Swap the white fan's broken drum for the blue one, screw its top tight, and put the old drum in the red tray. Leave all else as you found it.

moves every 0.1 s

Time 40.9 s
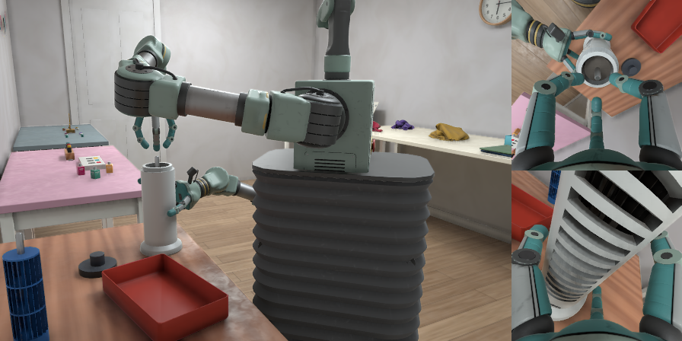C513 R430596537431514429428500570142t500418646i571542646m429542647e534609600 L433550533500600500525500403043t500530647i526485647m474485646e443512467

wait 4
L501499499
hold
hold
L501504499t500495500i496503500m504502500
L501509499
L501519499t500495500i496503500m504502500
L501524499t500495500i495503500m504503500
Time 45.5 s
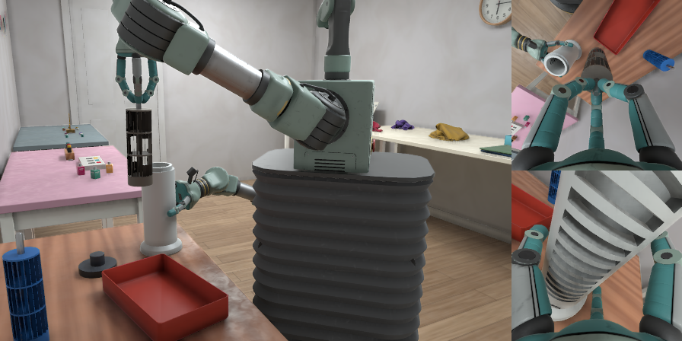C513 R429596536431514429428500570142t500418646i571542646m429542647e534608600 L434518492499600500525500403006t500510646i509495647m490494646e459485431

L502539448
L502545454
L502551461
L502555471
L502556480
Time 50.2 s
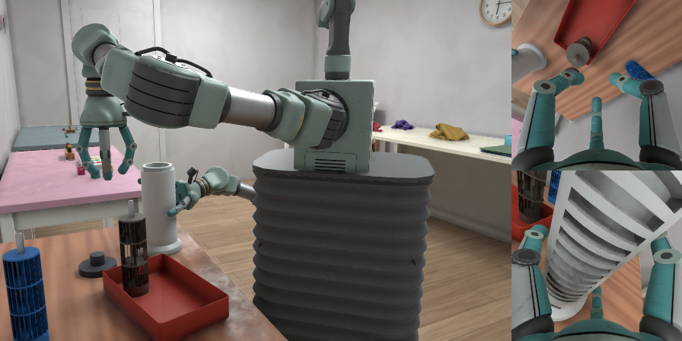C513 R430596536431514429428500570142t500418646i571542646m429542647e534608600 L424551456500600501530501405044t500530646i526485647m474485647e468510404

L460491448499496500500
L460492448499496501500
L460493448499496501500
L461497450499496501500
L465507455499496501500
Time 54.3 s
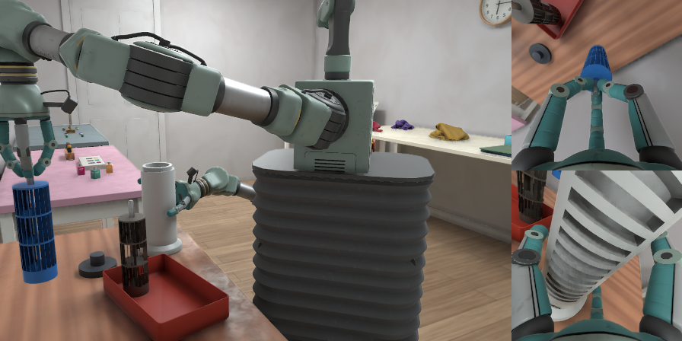C513 R429596536431514429428500570142t500418646i571542646m429542647e534608600 L400545432500600500540500408006t500509646i511494646m490494646e465505409

L519457553499501500500
L520463558e493475522
L521467560500502499500
L521469561
L521469562
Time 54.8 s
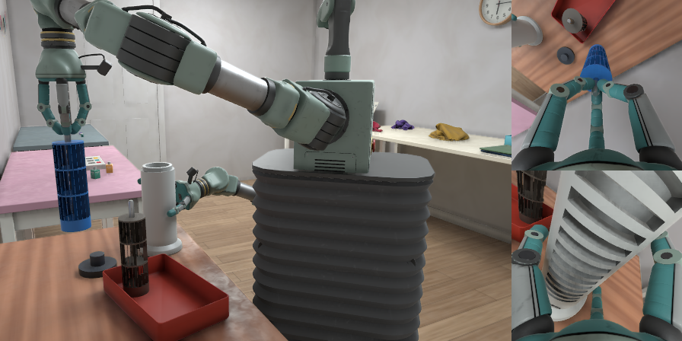C513 R429596536431514429428500570142t500418646i571542646m429542647e534609600 L408530456500600499538499408005t500509646i511494646m490494646e463494418

L521469562500501500500
L521469562
L522469561500501500500
L522470561501501500500
L522470561501502500500
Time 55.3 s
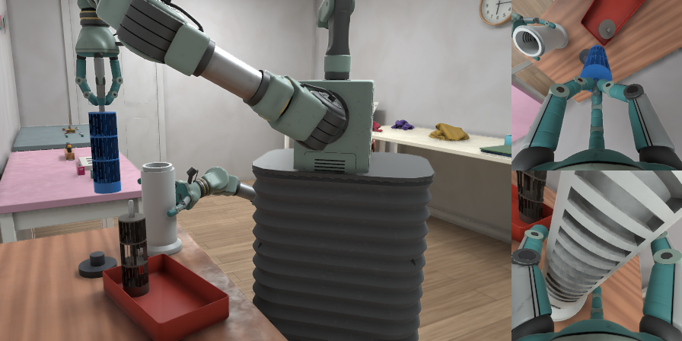C513 R429596536431514429428500570142t500418646i571542646m429542647e534609600 L418516484500600499537499407005t500509646i511494646m490494646e459485433

L521470562i480510487
L521469562e499474551
L521469562500501500500e503473554
L521469561
L521470560
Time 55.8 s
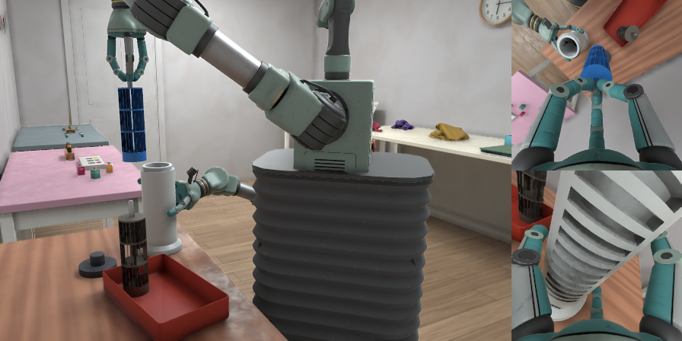C513 R429596537431514429428500570142t500418646i571542646m429542647e534608600 L426503511500600499535499406005t500509646i511494646m490495646e459474454

L520473558500501500500
L519481552
L516493545501502500500
L512508534
L509521523
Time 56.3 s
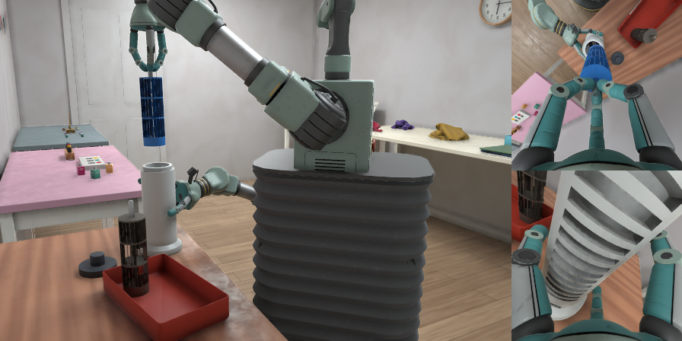C513 R430596537431514429428500570142t500418646i571542646m429542647e534609600 L433499531500600500533500406005t500509646i511494646m490495646e462469473

L506528512
L504527505
L502521501
L501514500
L502507500500501500500
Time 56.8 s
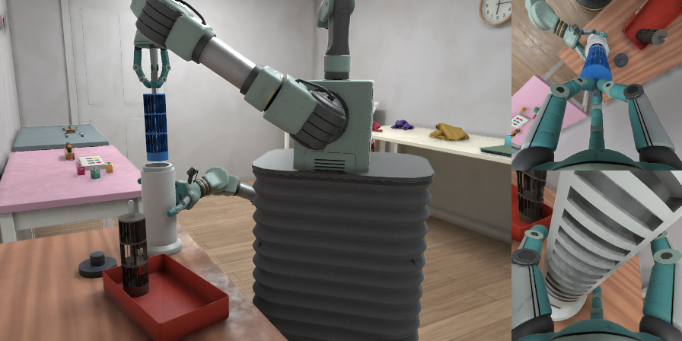C513 R429596537431514429428500570142t500418646i571542646m429542647e534609600 L434510533500600500533500406005t500509646i511494646m490495646e456477472

hold
hold
L501499499
hold
hold
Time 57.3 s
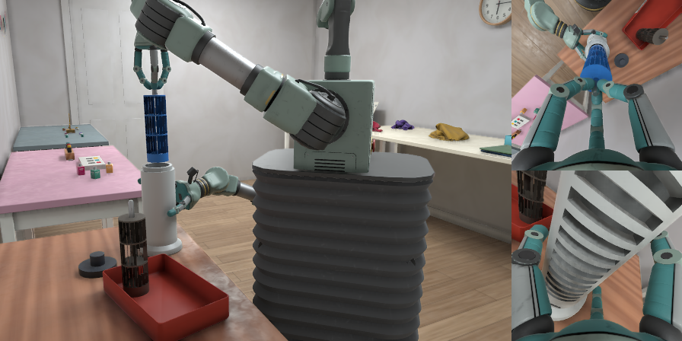C513 R430596537431514429428500570142t500418646i571542646m429542647e534609600 L434510533501600500532500405005t500509646i511494646m490495646e456477472

hold
L501499499
L501499498
hold
hold
L502499499
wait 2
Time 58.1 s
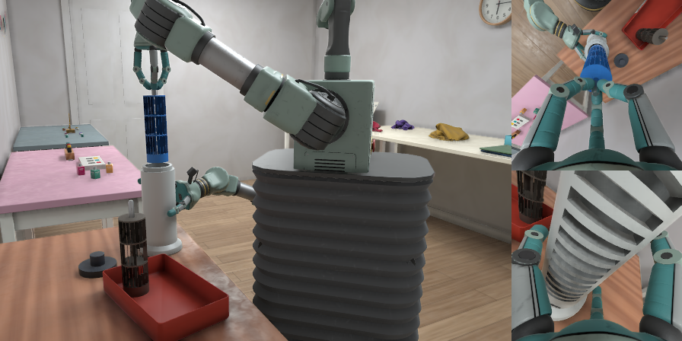C513 R430596537431514429428500570142t500418646i571542646m429542647e534609600 L434510533501600500532500405005t500509646i511494646m490495646e456478472

L502502499501500501500
L501506499
L501513498501500501500
L501520499
L501530499
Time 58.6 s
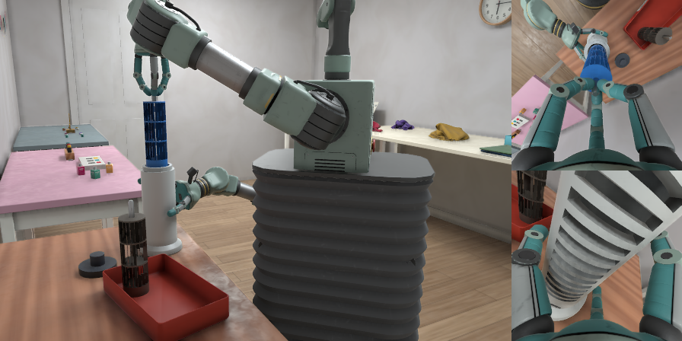C513 R430596537431514429428500570142t500418646i571542646m429542647e534609600 L434515533500600501532501405005t500509646i511494646m490495646e454481470

L502539500
L501547499
L501552499
L501555499
L502555499e485546494
